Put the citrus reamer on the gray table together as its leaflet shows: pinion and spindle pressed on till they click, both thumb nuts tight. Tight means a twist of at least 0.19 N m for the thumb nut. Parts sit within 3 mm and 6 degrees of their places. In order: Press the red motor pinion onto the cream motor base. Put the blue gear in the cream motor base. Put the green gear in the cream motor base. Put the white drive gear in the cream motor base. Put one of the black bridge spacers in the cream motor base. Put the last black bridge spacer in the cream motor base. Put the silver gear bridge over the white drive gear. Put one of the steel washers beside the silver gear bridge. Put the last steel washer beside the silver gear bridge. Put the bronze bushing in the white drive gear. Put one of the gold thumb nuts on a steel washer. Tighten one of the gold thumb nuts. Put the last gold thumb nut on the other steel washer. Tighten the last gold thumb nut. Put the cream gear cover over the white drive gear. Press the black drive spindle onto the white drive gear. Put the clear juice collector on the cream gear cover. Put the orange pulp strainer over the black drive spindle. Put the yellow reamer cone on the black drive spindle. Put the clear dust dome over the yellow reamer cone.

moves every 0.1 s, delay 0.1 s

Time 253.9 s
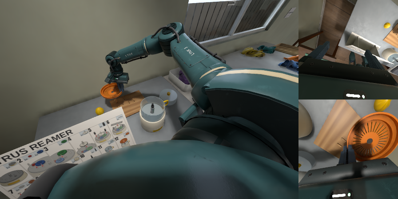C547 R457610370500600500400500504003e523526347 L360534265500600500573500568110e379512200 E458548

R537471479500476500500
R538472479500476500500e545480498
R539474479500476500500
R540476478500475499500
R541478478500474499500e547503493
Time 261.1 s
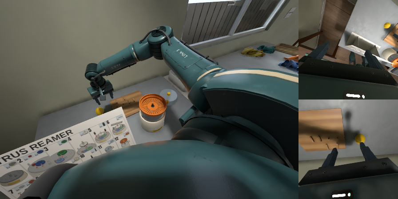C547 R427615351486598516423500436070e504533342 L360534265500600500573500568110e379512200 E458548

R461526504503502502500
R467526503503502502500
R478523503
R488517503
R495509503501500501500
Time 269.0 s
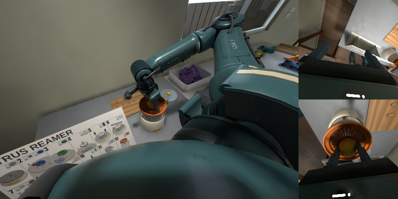C547 R503599332521596517438500579052e559522345 L360534265500600500573500568110e379512200 E458548

R499505500
R499505500
hold
hold
hold
R500500501500500500500
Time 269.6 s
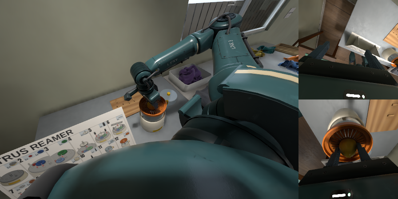C547 R503600332521596517438500579052e558522345 L360534265500600500573500568110e379512200 E458548

hold
hold
hold
R500501500500500500514
hold
hold
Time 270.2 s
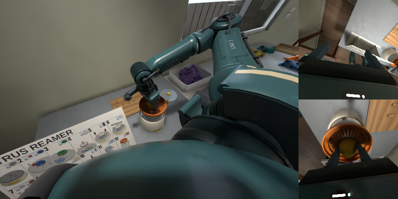C547 R503601333521596517438500579061e558523345 L360534265500600500573500568110e379512200 E458548

hold
hold
hold
R500492499
R501483499
R501475500
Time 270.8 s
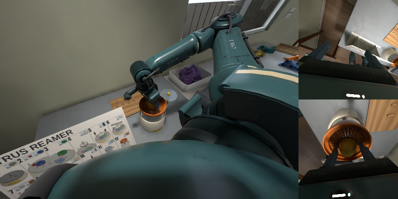C547 R503597332521596517438500579066e559521345 L360534265500600500573500568110e379512200 E458548

R502472501499500500474
R504478505499499501500
R507489512499499502500
R514500521498498502500
R519508530497497503500
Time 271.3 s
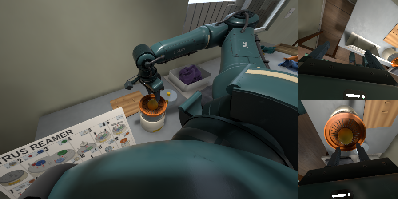C547 R506588337518597515437500578040e569522341 L360534265500600500573500568110e379512200 E458548

R523515536496496504500
R525520539496496505500
R526523540496496505500
R525525540496496505500
R525527539497496504500
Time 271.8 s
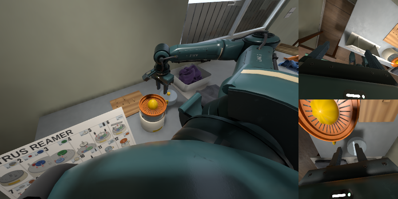C547 R520599358509599508432500573040e585533332 L360534265500600500573500568110e379512200 E458548

R524529537497496504500
R523531536496496504500
R522532535496497504500
R519532532497497504500
R517531527498497503500
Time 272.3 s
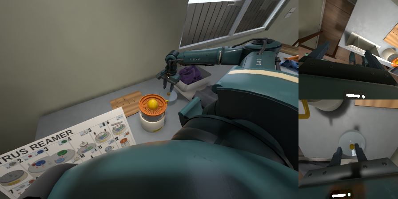C547 R532616377502600501427501568040e586536332 L360534265500600500573500568110e379512200 E458548

R511525519499498502500
R506519511499499502500
R502510504
hold
R499500500
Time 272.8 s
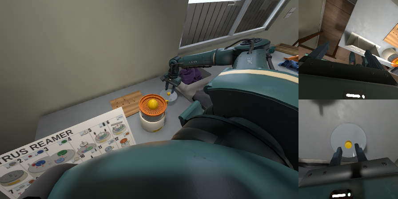C547 R536625382499600499426500567040e583536334 L360534265500600500573500568110e379512200 E458548

hold
hold
hold
R500509500501500499500
R500518500
R501520501e494506504 Le500500500
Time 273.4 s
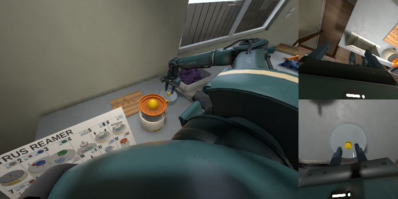C547 R536628382500600500426500567040e581536335 L360534265500600500573500568110e379512200 E458548

R500516501
R500509500
hold
hold
R500500500500500500460
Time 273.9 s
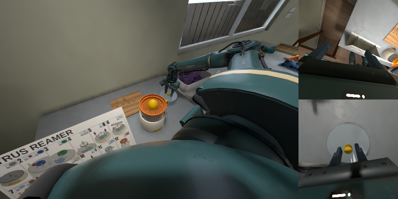C547 R536633382500600500426500567040e580538336 L360534265500600500573500568110e379512200 E458548

hold
hold
hold
hold
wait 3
R500491500
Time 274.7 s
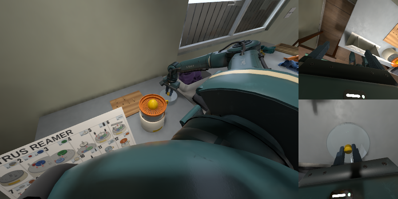C547 R536633382500600500426500567023e580538336 L360534265500600500573500568110e379512200 E458548

R500481500
R500469500
R501460500
R500457499
R499458497500499500500
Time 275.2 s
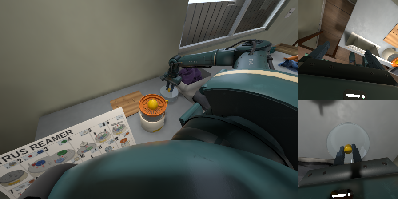C547 R536621382500600500426500567023e585537333 L360534265500600500573500568110e379512200 E458548

R495459491500497500500
R490460484500496499500
R486461477500495499500
R484461473500493500500
R482462471500492500500
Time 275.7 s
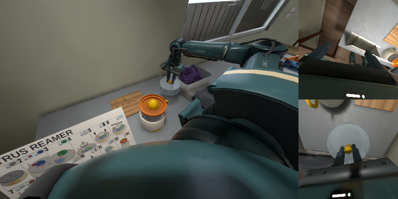C547 R531596374500600501421500562023e590536328 L360534265500600500573500568110e379512200 E458548

R480464469499492500500
R479467466499492500500
R478469465500491500500
R477473464500490499500
R477477464499491499500
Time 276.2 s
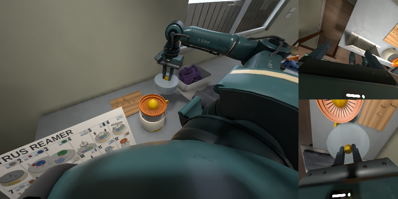C547 R520578357500600501413500549023e588533330 L360534265500600500573500568110e379512200 E458548

R480486469499492500500
R484494475499493501500e492492505
R489503483499496500500
R494508491499498500500
R497508496
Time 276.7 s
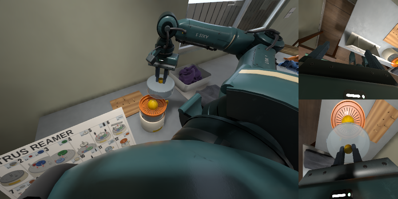C547 R512574344500600501408500539023e584531333 L360535265500600500573500568110e379512200 E458548

hold
hold
hold
R496500494
R492500487
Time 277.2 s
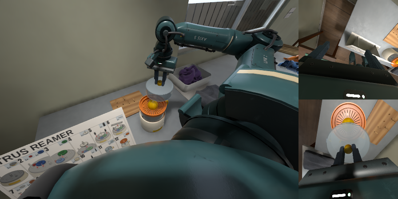C547 R510576342500600500407500538023e584531333 L360535265500600500573500568110e378512199 E458548

R488501482
R486503480
R487505481
R489507484
R494512491
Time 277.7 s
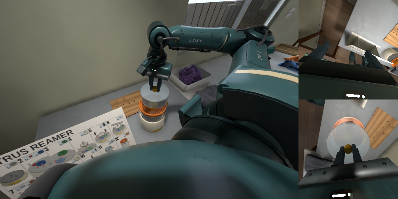C547 R504578333500600500407500538023e578529337 L360535265500600500573500568110e379512200 E458548

R498518497
R500519500e502500499
R500515500e502499499
R499507500e501500500
Re500503501
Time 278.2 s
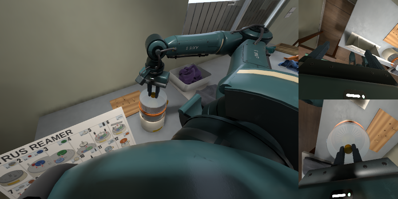C547 R503585332500600500407500538023e578528337 L360534265500600500573500568110e379512200 E458548

R500500500
hold
R500500500
hold
R500500501
R499500502
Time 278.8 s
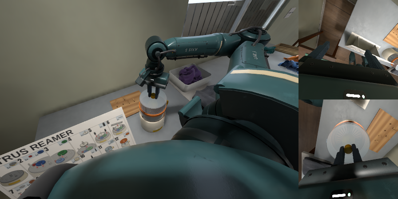C547 R503586332500600500407500538023e578530337 L360534265500600500573500568110e379512200 E458548

R499500501
R499500498
R500501497
R501501498
R502500500
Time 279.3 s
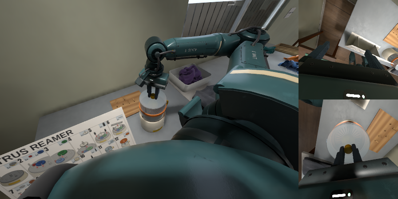C547 R503586332500600500407500538023e578530338 L360534265500600500573500568110e379512200 E458548

R502500502
R500500503
R498500502
R497500500
R498501498
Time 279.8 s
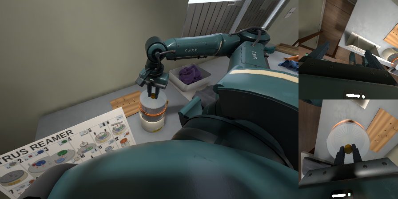C547 R503587333500600500407500538023e577530338 L360534265500600500573500568110e379512200 E458548

R500501499
R502500501
R502500501
R502500499
R501501498
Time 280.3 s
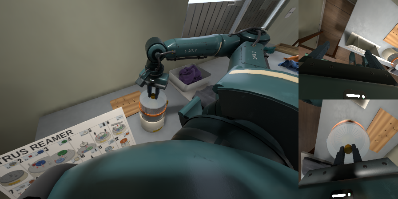C547 R503587332500600500407500538023e578530337 L360534265500600500573500568110e379512200 E458548

R499501498
R498501499
R498501501
R499501502
R500500502
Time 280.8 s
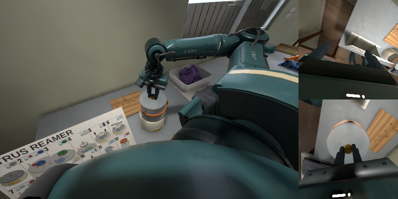C547 R503587332500600500407500538023e577530338 L360534265500600500573500568110e379512200 E458548

R500500500
R500500499501500500500
R500500498
R501500498
R502501500
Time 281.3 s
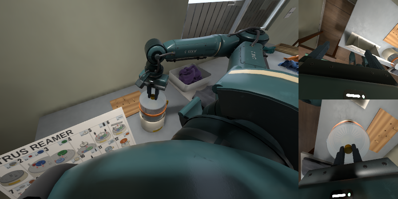C547 R503588332500600501407500538023e577530338 L360534265500600500573500568110e379512200 E458548

R502501501
R500500502
R499500502
R498500500
R498501499
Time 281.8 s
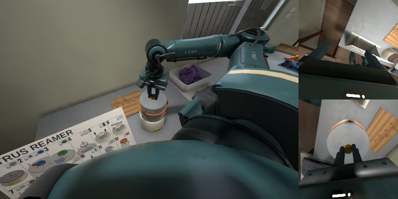C547 R503588333500600501407500538023e577530338 L360534265500600500573500568110e379512200 E458548

hold
R501500501
R503500501
R503500499
R501500498
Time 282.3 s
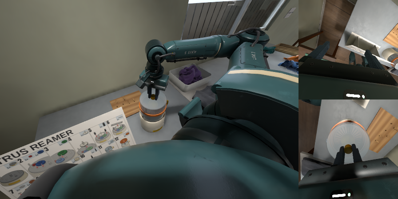C547 R503588332500600501407500538023e578531337 L360534265500600500573500568110e379512200 E458548

R499500498
R498501499
R498501501
hold
R501500501
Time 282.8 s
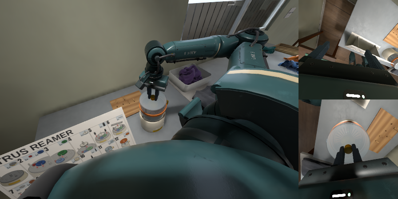C547 R503589332500600501407500538023e577531338 L360534265500600500573500568110e379512200 E458548

hold
hold
R500501500
R500502500
hold
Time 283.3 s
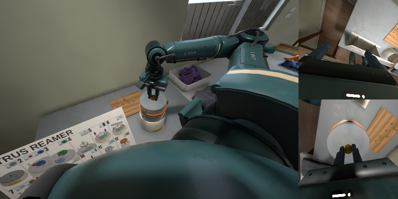C547 R503589332500600501407500538023e578531338 L360534265500600500573500568110e379512200 E458548

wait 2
R500501500
R500502500
R500503500
hold
R500500500
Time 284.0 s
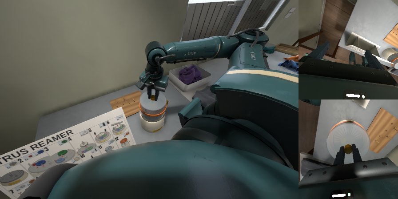C547 R503590332500600501407500538023e578531338 L360535265500600500573500568110e379512200 E458548

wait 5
R500500499
hold
R500499499
R500500500500500500515
R500500500500500500513
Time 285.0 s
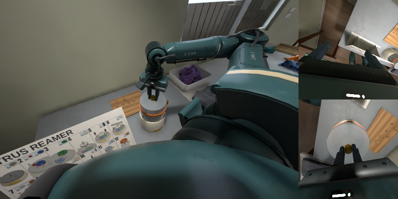C547 R503590332500600501407500538025e578531338 L360534265500600500573500568110e379512200 E458548

hold
hold
hold
hold
R500491500
R500480500
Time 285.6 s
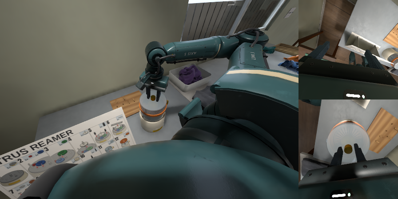C547 R503588332500600501407500538036e578531338 L360534265500600500573500568110e379512200 E458548

R501471501
R503467504
R508467511
R513469520
R520474530
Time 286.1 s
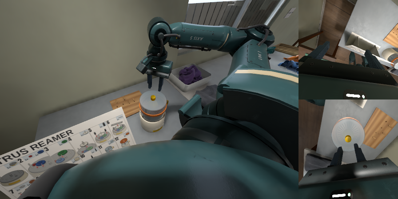C547 R506571337500600501407500538036e580529336 L360534265500600500573500568110e379512200 E458548

R525479538
R528485543500499500500
R528491545
R528498545500500500500
R529504545
